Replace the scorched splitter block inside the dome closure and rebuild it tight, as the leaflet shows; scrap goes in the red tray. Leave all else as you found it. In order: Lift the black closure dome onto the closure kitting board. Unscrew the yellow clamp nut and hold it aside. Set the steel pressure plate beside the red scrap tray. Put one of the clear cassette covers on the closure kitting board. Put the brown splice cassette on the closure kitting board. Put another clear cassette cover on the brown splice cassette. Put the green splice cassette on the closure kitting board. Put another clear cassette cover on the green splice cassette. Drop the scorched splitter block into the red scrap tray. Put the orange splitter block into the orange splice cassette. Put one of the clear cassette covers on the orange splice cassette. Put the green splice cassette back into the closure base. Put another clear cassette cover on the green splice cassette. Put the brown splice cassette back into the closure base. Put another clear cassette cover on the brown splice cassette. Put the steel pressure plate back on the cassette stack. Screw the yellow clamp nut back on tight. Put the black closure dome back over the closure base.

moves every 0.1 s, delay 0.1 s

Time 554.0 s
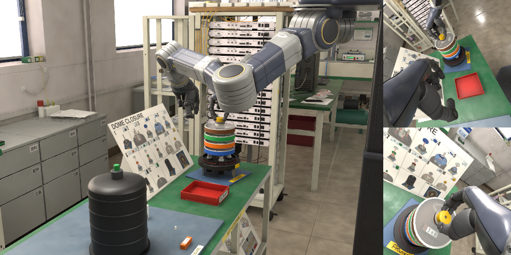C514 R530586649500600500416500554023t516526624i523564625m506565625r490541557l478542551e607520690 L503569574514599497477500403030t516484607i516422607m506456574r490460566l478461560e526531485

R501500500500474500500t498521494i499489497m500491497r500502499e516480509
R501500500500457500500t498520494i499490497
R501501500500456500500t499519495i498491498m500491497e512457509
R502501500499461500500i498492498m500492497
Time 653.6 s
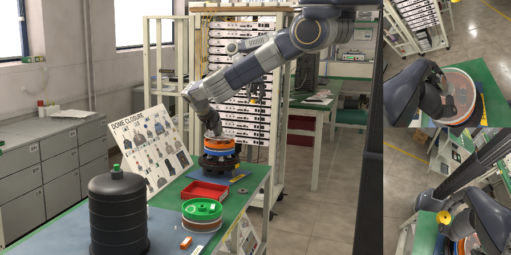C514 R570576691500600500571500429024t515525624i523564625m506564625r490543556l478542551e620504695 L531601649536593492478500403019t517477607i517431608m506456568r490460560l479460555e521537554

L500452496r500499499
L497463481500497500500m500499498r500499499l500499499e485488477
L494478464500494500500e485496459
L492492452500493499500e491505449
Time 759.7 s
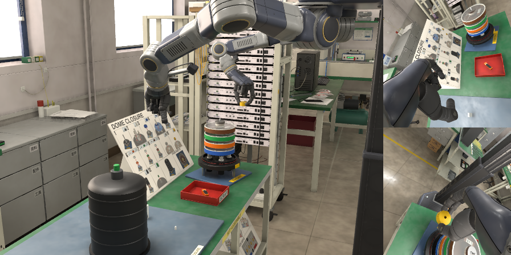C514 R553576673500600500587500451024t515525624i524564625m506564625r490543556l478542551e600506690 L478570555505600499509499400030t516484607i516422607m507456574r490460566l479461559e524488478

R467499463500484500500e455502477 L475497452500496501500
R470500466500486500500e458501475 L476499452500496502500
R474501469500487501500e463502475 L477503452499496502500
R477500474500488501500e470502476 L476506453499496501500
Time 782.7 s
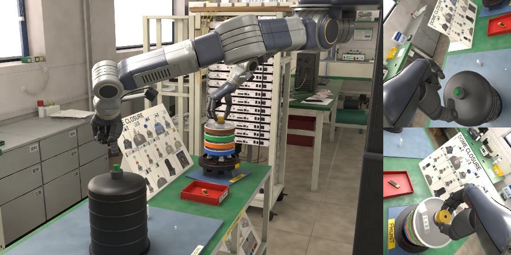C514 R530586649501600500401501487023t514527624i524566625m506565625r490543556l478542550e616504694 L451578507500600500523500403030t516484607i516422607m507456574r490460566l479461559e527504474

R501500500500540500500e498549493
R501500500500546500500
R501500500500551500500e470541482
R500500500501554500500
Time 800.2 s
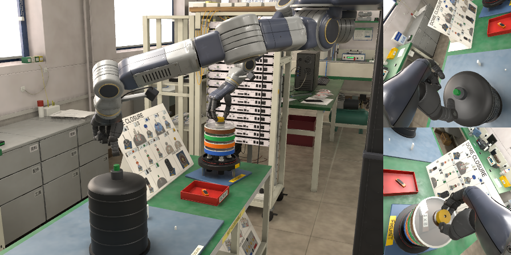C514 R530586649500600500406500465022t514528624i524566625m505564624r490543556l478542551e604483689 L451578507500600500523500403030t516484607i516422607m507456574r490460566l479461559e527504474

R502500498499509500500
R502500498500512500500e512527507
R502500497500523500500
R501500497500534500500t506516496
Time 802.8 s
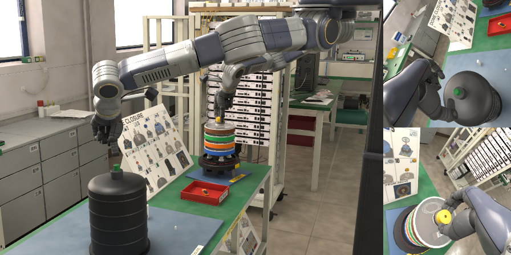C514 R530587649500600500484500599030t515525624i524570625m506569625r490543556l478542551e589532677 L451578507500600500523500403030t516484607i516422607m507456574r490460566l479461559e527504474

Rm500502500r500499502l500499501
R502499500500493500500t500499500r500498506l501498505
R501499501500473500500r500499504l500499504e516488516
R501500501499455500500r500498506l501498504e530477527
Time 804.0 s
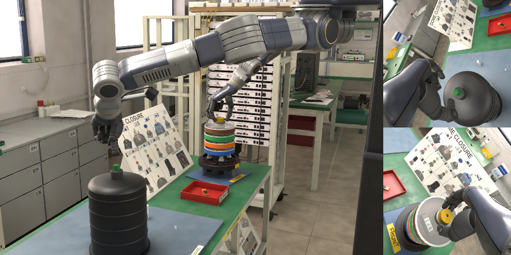C514 R531587649502600501401502485034t515522624i524572626m506572625r490540566l479539560e610495693 L451578507500600500523500403030t516484607i516422607m507456574r490460566l479461559e527504474

R501499500499488501500e477462488
R501499501500491500500e475466486
R499499502501491500500e499502500
R500499501500491500500e521532512
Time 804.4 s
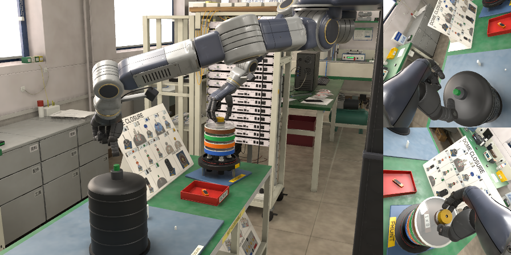C514 R530587649500600501406501466034t515522624i524572626m506571625r490540566l479539560e605486691 L451578507500600500523500403030t516484607i516422607m507456574r490460566l479461559e527504474

R503499500499490500500
R503499501499489500500
R502500499500489500500
R501500499500490500500
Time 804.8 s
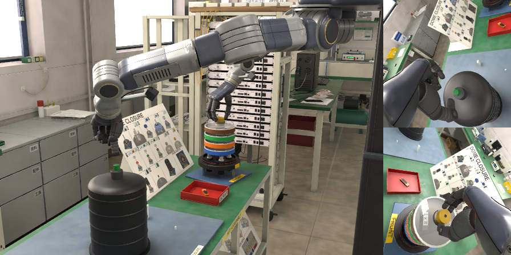C514 R530587649501600500412500452034t515522624i524572626m506571625r490540566l479539560e613497694 L451578507500600500523500403030t516484607i516422607m507456574r490460566l479461559e527504474

R501499499500487500500
R501500500500478500500
R502500501500468500500e498533497
R502500501500462500500
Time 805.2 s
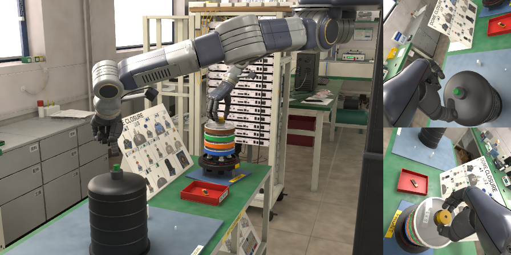C514 R530587649501600500429501430034t515522624i524572626m506571625r490540566l479539560e614510694 L451578507500600500523500403030t516484607i516422607m507456574r490460566l479461559e527504474

R501499500500455501500e470518490
R501500499500449500500
R501500499500447500500e450504481
R501500500500447500500
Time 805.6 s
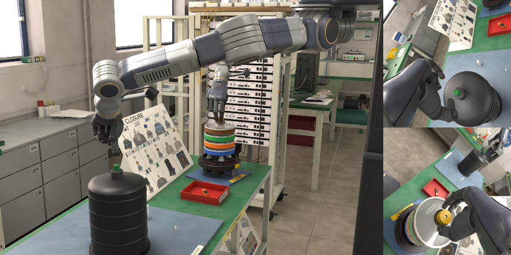C514 R530587649500600500492500400034t515522624i524572626m506571625r490540566l479539560e599515688 L451578507500600500523500403030t516484607i516422607m507456574r490460566l479461559e527504474

R501499501501447500500e449495473
R502500500501447500500
R502499501501447500500e457491469
R502499501502447500500
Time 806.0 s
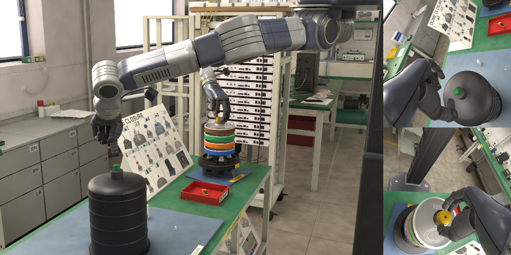C514 R530587649500600499566499425034t515522624i524572626m506571625r490540566l479539560e579513677 L451578507500600500523500403030t516484607i516422607m507456574r490460566l479461559e527504474

R501499501502447500500e470489472
R501499502501454500500
R501499502501474500500
R502500501501492500500
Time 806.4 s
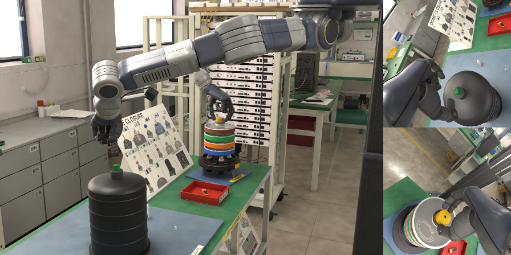C514 R530586649500600499599500487034t515522624i524572626m506571625r490540566l479539560e571510669 L451578507500600500523500403030t516484607i516422607m507456574r490460566l479461559e527504474

hold
hold
hold
Rt500501500i500498500m500499500
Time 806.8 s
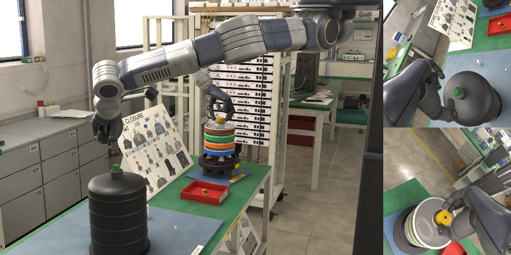C514 R530587649500600500599500489034t515522624i524572626m506571625r490540566l479539560e570510668 L451578507500600500523500403030t516484607i516422607m507456574r490460566l479461559e527504474

Rt500505500i500494500m500496500
R501499501
Rt499500500i500494500m500496500
Ri500494500m500496500
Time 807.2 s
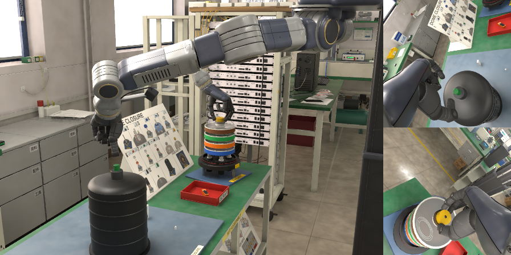C514 R530586649500600500599500489027t515525625i524567626m506567625r490540566l479539560e570510668 L451578507500600500523500403030t516484607i516422607m507456574r490460566l479461559e527504474

Ri499499500m500496501
Rt500502500i499497499m500499500
Rt501512498i499493498m500497498r500500499l500500499
Rt502518496i499490497m500494497r500500497l501500497
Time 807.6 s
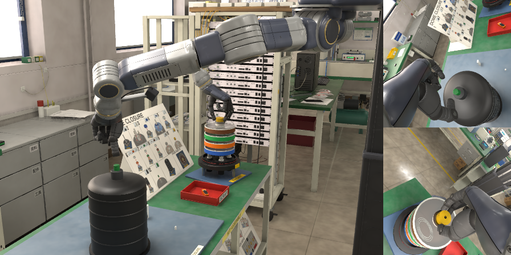C514 R530586649500600500599500489026t515524625i524565626m506565626r490540566l479539560e570510668 L451578507500600500523500403030t516484607i516422607m507456574r490460566l479461559e527504474

hold
Rt501516496i498489497m500492497r500500497l501501497
R502499500500514500500r500500497
R502499500500534501500r500500497l500500498e510505511
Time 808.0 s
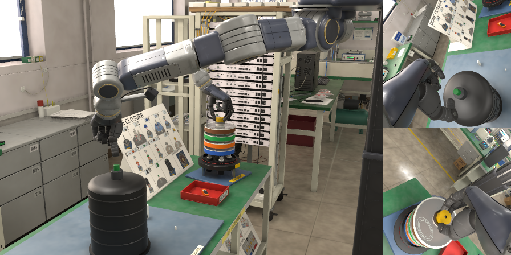C514 R530586649500600500599500486024t515526624i524564626m506565625r490540562l479539556e571510669 L451578507500600500523500403030t516484607i516422607m507456574r490460566l479461559e527504474

R502499500500545501500r500500497l500500498
R502499500500547500500e523508521
R501499500499547500500t503518495m499491497r500501497l500501498
R501499500499547501500t504519495i498489497l500501498e534507525
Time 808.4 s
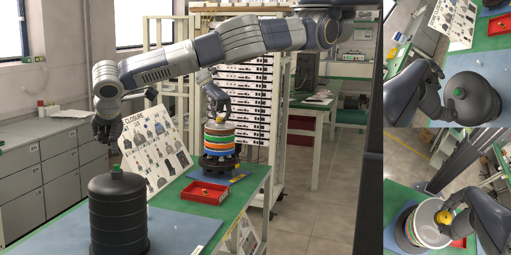C514 R530587649501600501569500428023t514526624i524563626m507565625r491540559l479540554e582514679 L451578507500600500523500403030t516484607i516422607m507456574r490460566l479461559e527504474

R501499500500547501500t504521494i498488496m499490496
R502499501500547500500t503522493r499501499l500501499e542503523
R501499501500547500500t503523493i498487496m500489496l500501499
R501499501500547500500r499501499e543499517
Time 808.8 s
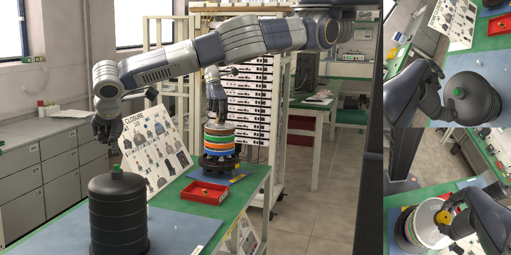C514 R530587649501600500504500400023t514526624i524563626m506565625r490541557l478541552e600515689 L451578507500600500523500403030t516484607i516422607m507456574r490460566l479461559e527504474

R501499501500548501500r500501499
R501499501500547501500e533486511
R502499501500542501500
R502499501500535500500e509470505
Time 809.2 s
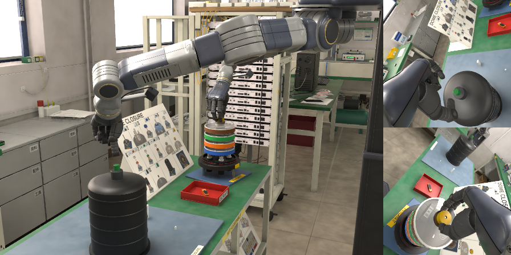C514 R530586649500600500437500422023t513526624i525563626m507565625r490542556l478542551e615509694 L451578507500600500523500403030t516484607i516422607m507456574r490460566l479461559e527504474

R501499502501527500500t506523493i497488496m499488495r500501500
R501499502501521500500e487462498
R501500502501518500500e477455493
R502499502501517500500e473456488
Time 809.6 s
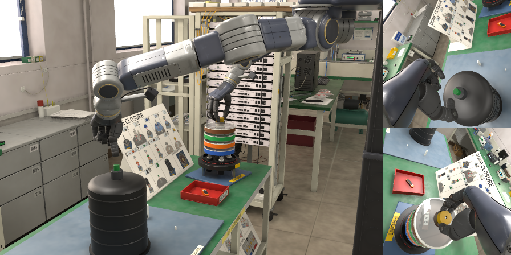C514 R530587649500600499412500453023t513526624i524563626m506565625r490543556l478542551e610492693 L451578507500600500523500403030t516484607i516422607m507456574r490460566l479461559e527504474

R502499501501515500500t507523493e482475491
R503500501500513500500
R503499501500513500500
R503499502501514500500
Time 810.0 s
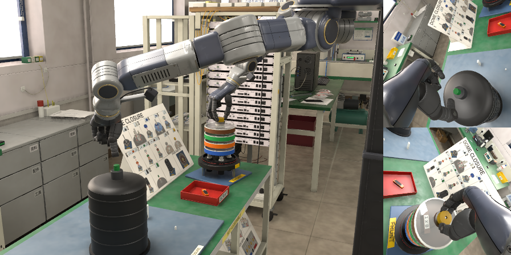C514 R530586649500600499404500472022t514527624i524563626m506565625r490543556l478542551e610492693 L451578507500600500523500403030t516484607i516422607m507456574r490460566l479461559e527504474

R502500501501519499500
R502500501501526499500
R502499502500529500500
R502499502500530500500
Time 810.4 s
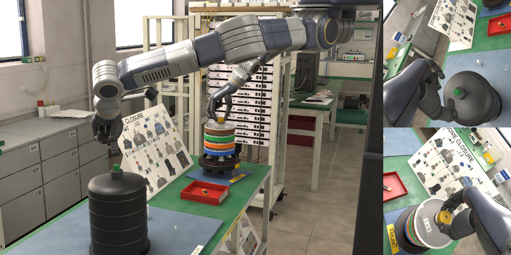C514 R530586649500600500400500504022t514527624i524563626m506565625r490543556l478542551e615509694 L451578507500600500523500403030t516484607i516422607m507456574r490460566l479461559e527504474

R502499502501530500500e488528493
R502499501501530500500
R503499501501530499500e477520489
R503499501500530499500
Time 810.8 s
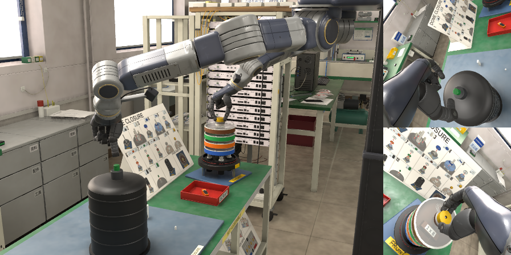C514 R530586649500600500412500548022t514527624i524563626m506565625r490543556l478542551e609521690 L451578507500600500523500403030t516484607i516422607m507456574r490460566l479461559e527504474

R503499501500530500500e475517486
R503499501501530500500
R503499501501530499500e471509484
R503499501500530499500
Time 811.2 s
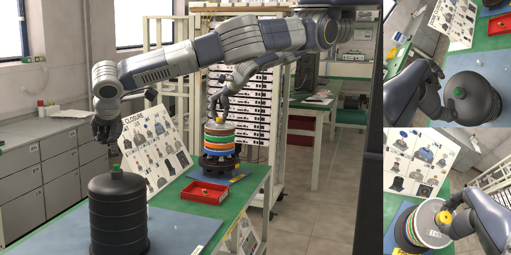C514 R530586649499600500442500581022t514527624i524563626m507566625r490543556l478542551e598527684 L451578507500600500523500403030t516484607i516422607m507456574r490460566l479461559e527504474

R503499501500530499500e476510483
R504499501500530499500
R504499501500520500500
R504499500500508500500t508522493m499487494
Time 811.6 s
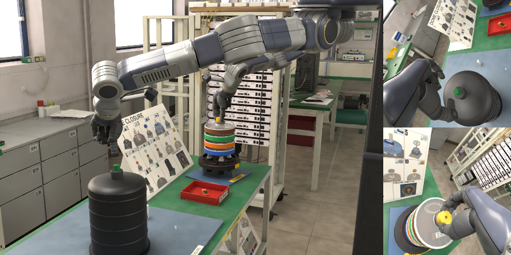C514 R530586649500600500481500598022t513527624i524562626m507566625r490543556l478542551e590532677 L451578507500600500523500403030t516484607i516422607m507456574r490460566l479461559e527504474

R504499500500502499500
hold
hold
Lt500501502i500498504m500500502
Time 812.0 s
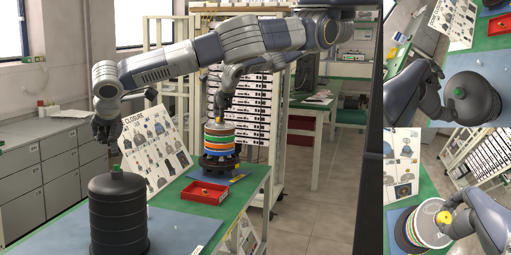C514 R530586649500600500484500599022t513527624i524562626m507566625r490543556l478542551e590533677 L451578507500600500523500403030t516484607i516422607m507456574r490460566l479461559e527504473

Lt502507511i501490513m499498518
Rt509522493m499486494 Lt502516515i502480516m498482538
Lt498523512i504480511m499449545
Lt500519505i506488503m501447530
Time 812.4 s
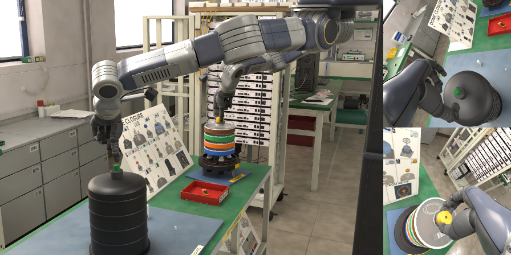C514 R530586649500600500484500599022t514527624i524562626m507566625r490543556l478542551e590533677 L451578507500600500523500403067t517501623i518401625m504436616r490460566l479461559e527504474

Lt499511500i506495500m502462509
Lt499505499i504496499m501481500
Lt498502500
Lt499501500
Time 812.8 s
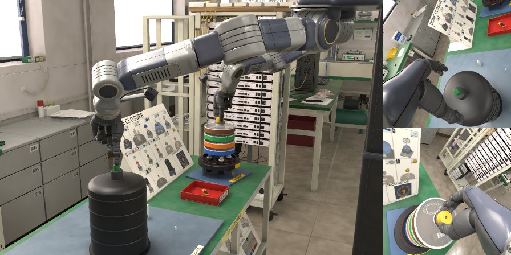C514 R530586649500600500484500599022t514527624i524562626m507566625r490543556l478542551e590533677 L451578507500600500523500403096t515512623i524395624m506395625r490460566l479461559e527504474

hold
hold
R502499500500500500500
Rt509522493m498486494
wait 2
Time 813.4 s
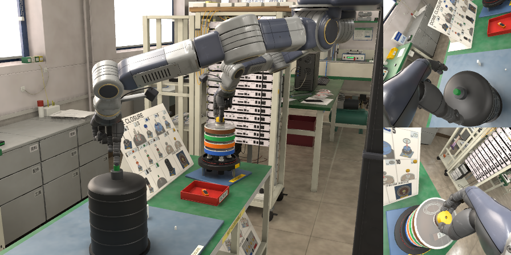C514 R529586649499600500484500599022t515527624i524562626m506566625r490543556l478542551e590532677 L451578507500600500523500403096t515512623i524394624m506394625r490460566l479461559e527504474

Rt505513497i498493498m500491497 Lt500488501i500511501m500507500
Rt500502500i500499500m501499500 Lt500483501i500517501m500512500
Rt499499500i500501500m501501500 Lt500485501i500515501m500512500
Rt500498500i500503500m500502500 Lt500487500i500513500m500512500
Rt500497500i500503500m500503500 Lt500487500i500513500m500512500
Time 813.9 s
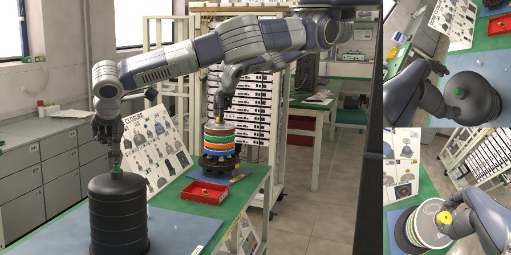C514 R530586649499600500484499599025t515525625i525564626m507568626r490543556l478542551e590532677 L451578507500600500523500403072t515495624i524411625m506406625r490460566l479461559e527504474

Rt500494499i500508499m500506499r500499501l500499501 Lt500495500i500505500m500512500
Rt500494500i499511499m500507500r500500503l501498503 Lt500496500i500504500m500510500
Rt500496500i499508500m500504500r500499504l501498505 Lt500497500m500505500
Rt500499500i499503500r500497505 Lt500499500m501500500
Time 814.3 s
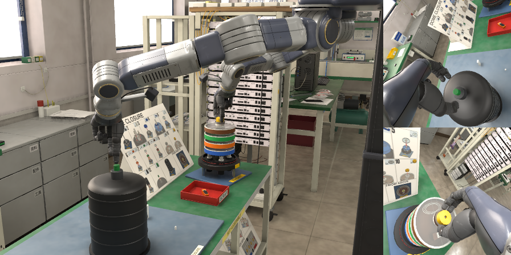C514 R530586649500600500485500599040t514519624i524574625m507574625r490543558l479540553e590532677 L451578507500600500523500403051t515486624i524421625m506421625r490460566l479461559e527504474

Rr500497504 Lt500494500i499504500m500503500r500500499l500500499
Ri500499500r500498503l500500502 Lt500499500i500501500m500501500r500500501l500500501
Rr500500502 Lt500493499i500504499m500505499r500500499l500500499
R502497501r500500502l500500502 Lt500501500i500499500m500500499r500500501l500500501
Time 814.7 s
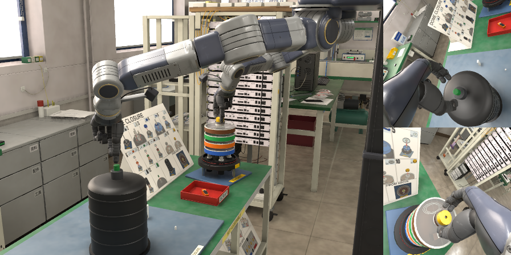C514 R530586649500600500484500599040t514519624i524575625m507575626r490539563l479539557e590532677 L451578507500600500523500403044t515482624i524424625m506423625r490460566l479461559e527504474

R503491501 Lm500499500
R504482501500498500500r500500502l500500502
R503473501500492500500r500501501
R505470506500486500500
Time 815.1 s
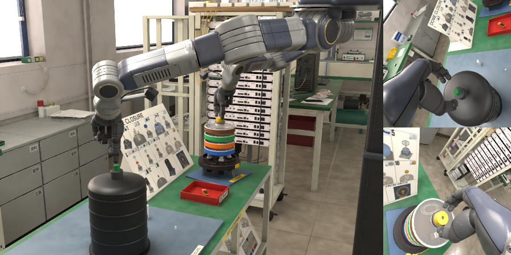C514 R530581649500600500481500598040t514519624i524574626m507575626r490539566l478539559e590529679 L451578507500600500523500403045t515483624i524423625m506423625r490460566l478461560e527504474

R511476516499483500500e524478523
R518485527499482500500
R525494535500481500500
R528499539500481500500
